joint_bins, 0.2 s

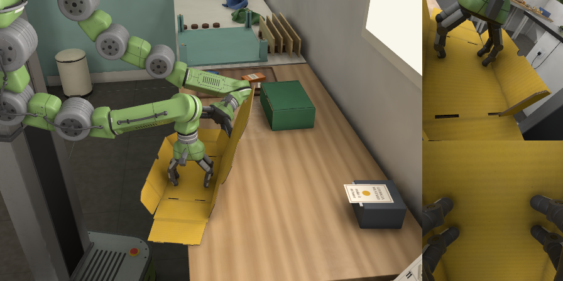R joints -14 -14 71 43 138 122 -31, 498 -93 878, 2 1 -100, -100 -4 -2, 78, tips 18 -48 146, 18 47 147, -18 52 147, -18 -47 147. L joints 10 31 20 21 137 -157 68, 505 60 951, -36 -92 -17, -87 26 42, 126, tips 18 101 127, 18 -103 128, -18 -107 125, -18 100 130. Torso joints 753. Base. Camera 790 -1114 1711, -18 82 -55, 98 19 -3

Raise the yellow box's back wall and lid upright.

128 129 125 128 130 125 129 156 128 128 128 128 128 128 128 128 128 128 127 127 126 122 134 136 116 124 113 255 128 128 128 128 129 129 128 130 129 128 128 128 131 128 128 128
